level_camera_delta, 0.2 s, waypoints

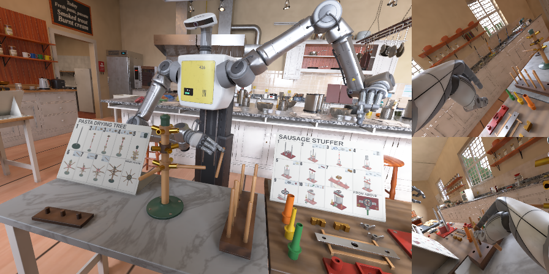R 81 270 762, 88 43 -18, -2 -36 -93, 0, tips 17 39 134, 18 61 135, 7 48 67, -11 47 60. L 532 88 649, -35 86 -36, 60 50 62, 13, tips 15 -30 134, 17 -72 135, 7 -47 80, -11 -44 71. Base. Camera 471, 2 27 96, 100 -6 0

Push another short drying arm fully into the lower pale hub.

R472508548491486521501t502516494i502485494m500500500r500499500 L500500499500500500499t500499500i500500500m500500499r500501499 B500500500
